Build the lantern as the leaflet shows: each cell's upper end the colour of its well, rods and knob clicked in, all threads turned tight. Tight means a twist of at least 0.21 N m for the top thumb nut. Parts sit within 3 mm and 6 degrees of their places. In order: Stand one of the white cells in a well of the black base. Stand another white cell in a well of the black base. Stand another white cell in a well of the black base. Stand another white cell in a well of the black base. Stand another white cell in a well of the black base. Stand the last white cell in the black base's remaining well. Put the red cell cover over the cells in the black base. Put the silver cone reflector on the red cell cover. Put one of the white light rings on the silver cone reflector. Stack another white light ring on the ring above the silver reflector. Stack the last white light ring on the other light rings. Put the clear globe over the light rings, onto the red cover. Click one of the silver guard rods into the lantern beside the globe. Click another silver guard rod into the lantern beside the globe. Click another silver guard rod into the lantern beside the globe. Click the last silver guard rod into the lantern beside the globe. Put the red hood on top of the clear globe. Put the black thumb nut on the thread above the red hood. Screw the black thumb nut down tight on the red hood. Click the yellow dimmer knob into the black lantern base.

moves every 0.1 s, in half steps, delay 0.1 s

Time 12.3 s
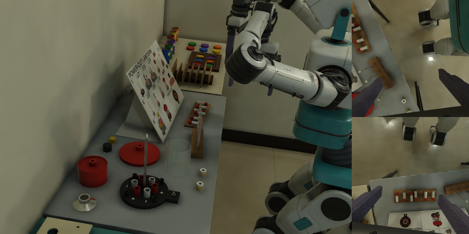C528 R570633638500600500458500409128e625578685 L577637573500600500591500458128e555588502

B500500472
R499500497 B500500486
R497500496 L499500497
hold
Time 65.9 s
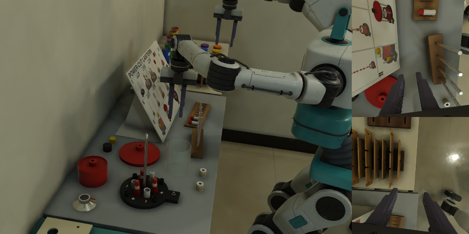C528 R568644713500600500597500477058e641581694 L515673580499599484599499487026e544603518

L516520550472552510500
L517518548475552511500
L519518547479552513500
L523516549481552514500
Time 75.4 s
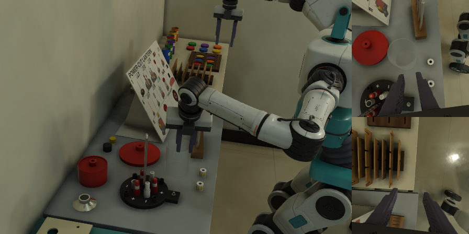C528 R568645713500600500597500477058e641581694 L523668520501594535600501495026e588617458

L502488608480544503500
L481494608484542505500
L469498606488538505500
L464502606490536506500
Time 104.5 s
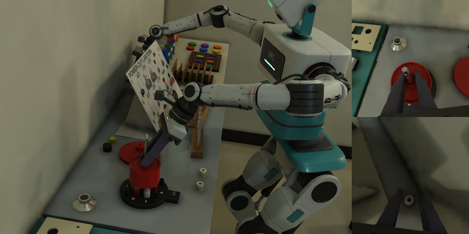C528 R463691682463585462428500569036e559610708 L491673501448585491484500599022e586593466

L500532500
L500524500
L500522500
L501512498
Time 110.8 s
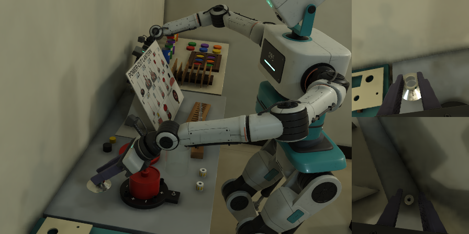C528 R463691682463585462428500569036e559609708 L461672484427567516522500598031e582609465

L551408515500518500500
L551412515501514498500
L551418512501510498500
L548424508
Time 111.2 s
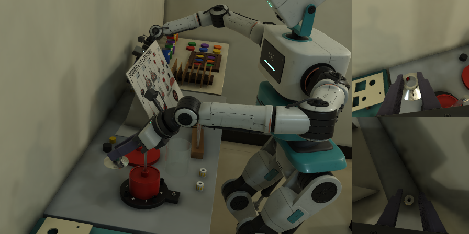C528 R463691682463585462428500569036e559609708 L473652486430567524533500595031e594603459

L543438505
L532452504
L517474503500502500500
L506492501
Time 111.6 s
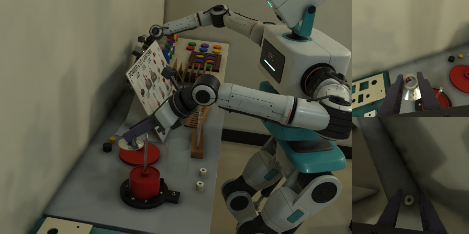C528 R463691682463585462428500569036e559609708 L482638488430567526535500594031e602600456

hold
hold
L511500522e508494498
L523502545e514492496
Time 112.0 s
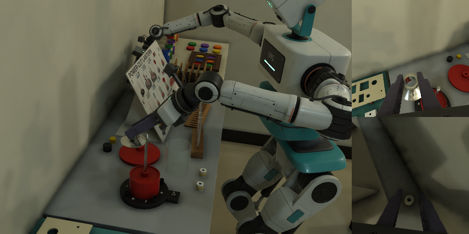C528 R463691682463585462428500569036e559609708 L483637488431567526535500594031e603600456

Re500506500 L530502558e516494495
L532510559e513494498
L522528542e508502498
L511548522
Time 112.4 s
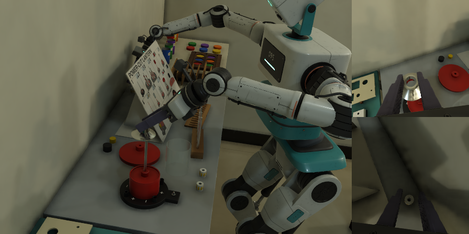C528 R463691682463585462428500569036e559609708 L489639500430567526535501594031e606599455

L505572507
L502582501
L500588500
L500586500
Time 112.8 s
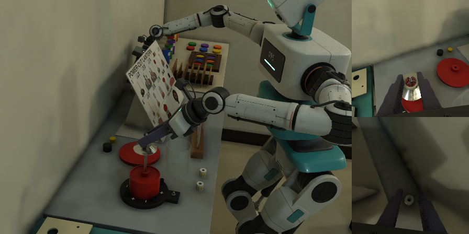C528 R463691682463585462428500569036e559609708 L490655502431567526535500594031e606603455

L500576500e490512501
L500564500
L500548500
L501536498
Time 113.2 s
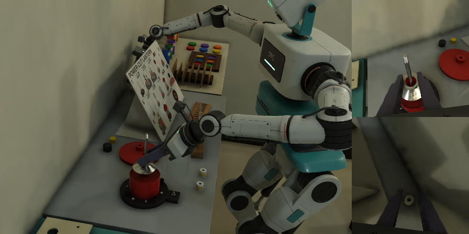C528 R463691682463585462428500569036e559609708 L490671502431567526535500594031e604606455

L500528500
L500526500
L500514500
hold
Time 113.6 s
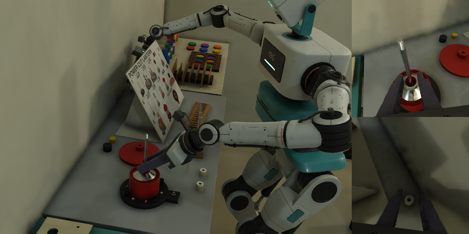C528 R463691682463585462428500569036e559609708 L491677502430567526535500594031e603608455

hold
L500504500501500498510
hold
hold
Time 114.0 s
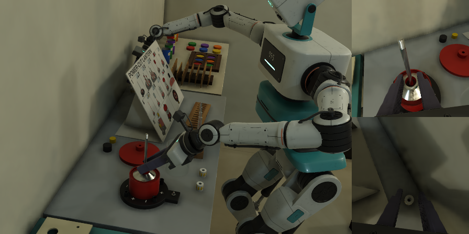C528 R463691682463585462428500569036e559609708 L491677502430567526535500594031e603608455

hold
hold
hold
L504496497
L518488492
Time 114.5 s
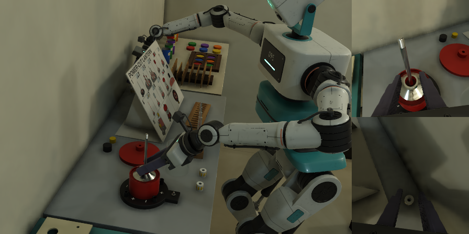C528 R463691682463585462428500569036e559609708 L491677502431567526535500594041e603609455

L538480489500498500495
L558482494498492495500
L572494501496486486500
L584516514494478478500
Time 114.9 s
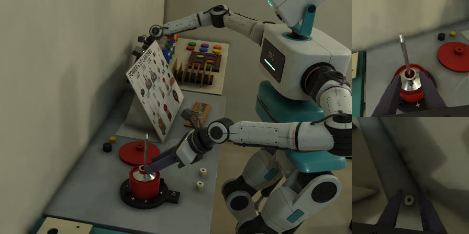C528 R463691682463585462428500569036e559609708 L498674500431568524533500594041e611609453

L590530527495470472500e502492501
L593536531495464468500
L593538531495464468500
L588538531499468470500
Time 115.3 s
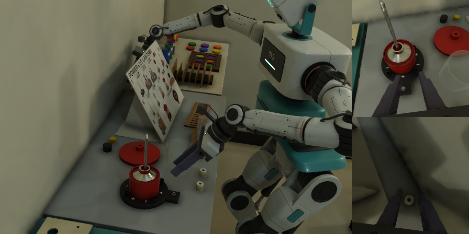C528 R463691682463585462428500569036e559609708 L518679505442581508512499599036e613608453

L577538527501472473500
L554540518502480480500
L528540511500490488500e474498506
L510528506501496494500
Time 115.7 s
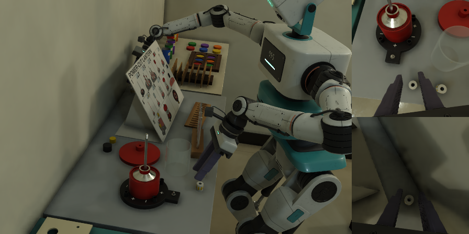C528 R463691682463585462428500569036e559609708 L534687510458590497491499600036e606608454

L502512501
hold
L500504500
L500502500
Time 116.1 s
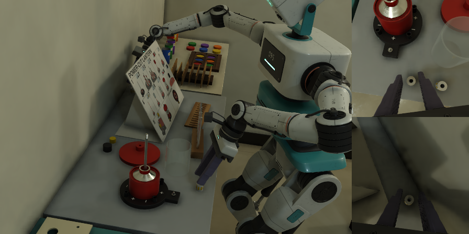C528 R463691682463585462428500569036e559609708 L535691511460592496489499599036e604608455

hold
hold
hold
L499512502497500501500
L497524501
